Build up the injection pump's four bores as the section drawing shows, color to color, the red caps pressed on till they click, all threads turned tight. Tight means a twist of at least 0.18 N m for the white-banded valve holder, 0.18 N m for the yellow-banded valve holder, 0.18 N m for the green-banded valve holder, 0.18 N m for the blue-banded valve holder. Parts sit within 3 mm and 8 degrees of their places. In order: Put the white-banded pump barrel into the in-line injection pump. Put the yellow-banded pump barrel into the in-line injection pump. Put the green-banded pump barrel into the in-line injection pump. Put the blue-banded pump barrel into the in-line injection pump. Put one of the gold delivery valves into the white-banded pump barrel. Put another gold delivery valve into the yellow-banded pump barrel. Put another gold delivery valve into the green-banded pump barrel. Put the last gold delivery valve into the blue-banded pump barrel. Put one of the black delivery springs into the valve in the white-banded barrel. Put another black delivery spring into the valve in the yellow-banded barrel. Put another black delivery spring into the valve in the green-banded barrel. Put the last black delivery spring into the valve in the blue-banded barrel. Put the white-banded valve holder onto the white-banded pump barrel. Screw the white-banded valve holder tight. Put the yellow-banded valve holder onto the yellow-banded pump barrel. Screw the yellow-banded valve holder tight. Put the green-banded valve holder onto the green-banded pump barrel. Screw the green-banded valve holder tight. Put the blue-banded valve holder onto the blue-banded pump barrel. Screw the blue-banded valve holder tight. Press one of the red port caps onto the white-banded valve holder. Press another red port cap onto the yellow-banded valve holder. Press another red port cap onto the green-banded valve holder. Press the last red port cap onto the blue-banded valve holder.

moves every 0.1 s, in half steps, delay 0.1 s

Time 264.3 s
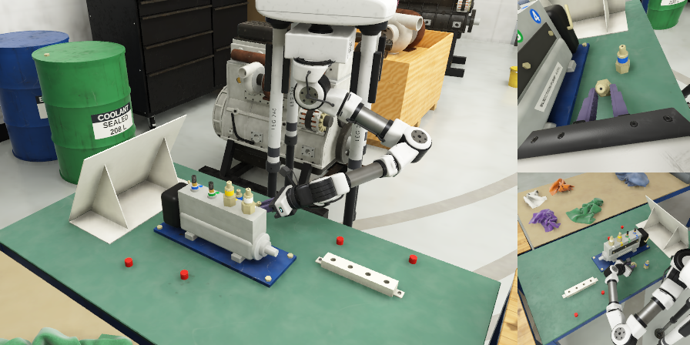C529 R500690531420550533539500592023e621648560

hold
hold
hold
R500502500
R500506500
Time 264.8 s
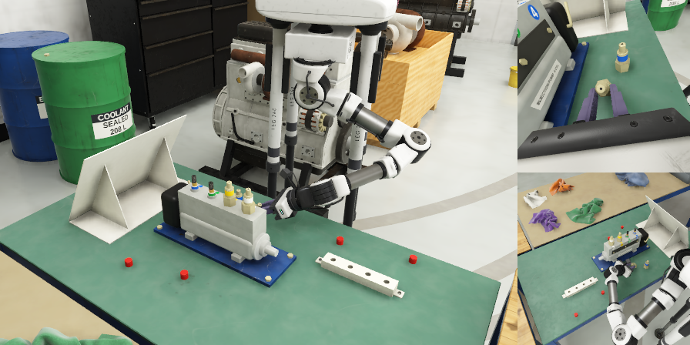C529 R501691531420550533539500592023e621648560

R500508500502500501500
R500506500
R500506500
R500506500
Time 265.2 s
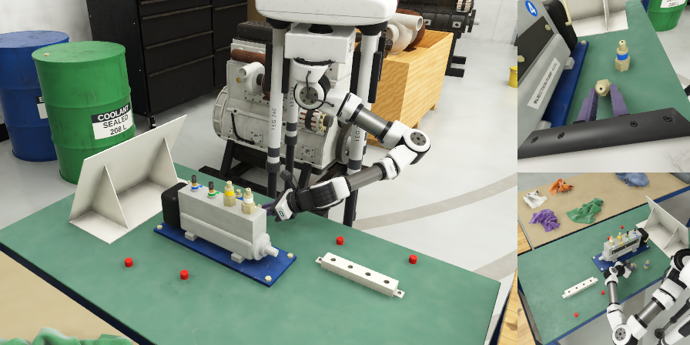C529 R501692531420550534539500592023e621649560

R500500500
hold
hold
hold
